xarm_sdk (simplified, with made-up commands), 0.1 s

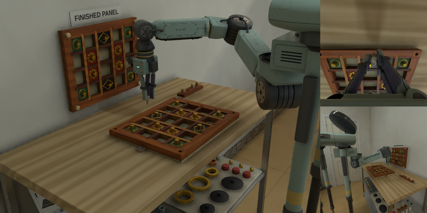R 705 50 95, 0 -1 -100, -1 -100 1, 16. Base. Camera -95 995 548, 57 -73 -38, -79 -61 -3
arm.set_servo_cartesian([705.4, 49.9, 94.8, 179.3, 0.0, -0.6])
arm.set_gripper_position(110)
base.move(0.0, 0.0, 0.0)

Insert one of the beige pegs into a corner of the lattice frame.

arm.set_servo_cartesian([702.0, 107.8, 94.8, 179.6, -0.1, -0.6])
arm.set_gripper_position(3)
base.move(-0.3, 0.0, 0.0)
